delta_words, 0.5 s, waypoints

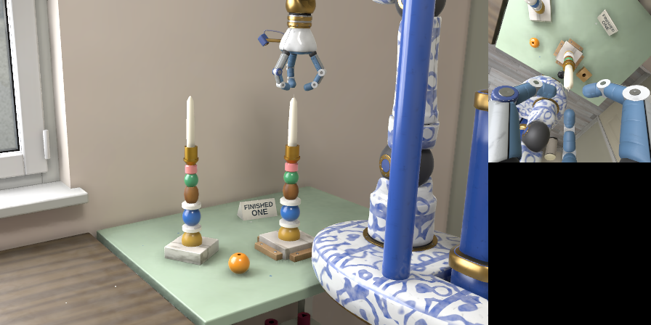R 129 189 1426, -2 100 2, 78 1 63, 42, tips 0 -29 132, 25 14 133, -25 14 133. Base. Camera 613, 0 26 97, 100 -1 0

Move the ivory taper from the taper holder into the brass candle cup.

R up 37 tipaway 0 open 1t500500500i500500500m500500500 B500500500
